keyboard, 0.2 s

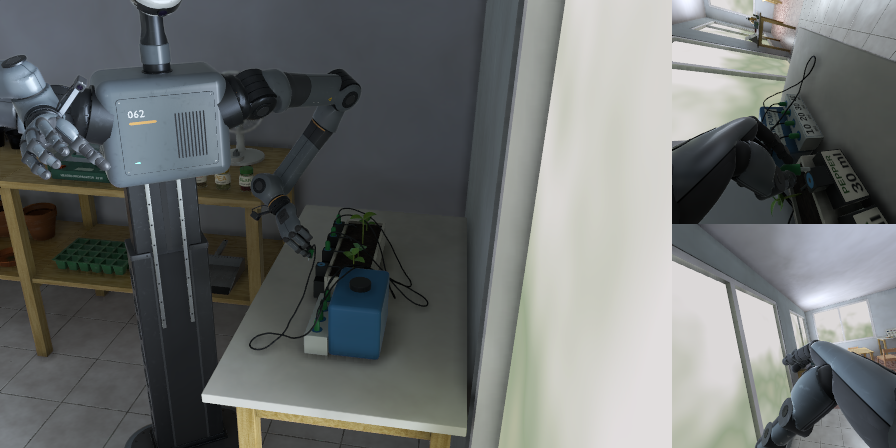R -406 361 992, 76 47 -45, -24 -44 -87, 96, tips 17 -13 122, 29 106 123, 6 107 125, -18 107 121. L -70 855 1629, 69 72 0, -2 3 100, 1, tips 17 -34 124, 25 -58 125, 6 -45 64, -14 -43 56. Base. Camera 997, 0 43 90, 100 -1 0

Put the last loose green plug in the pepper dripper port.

L> d7 r3 w1 k6 q5 l3 x1
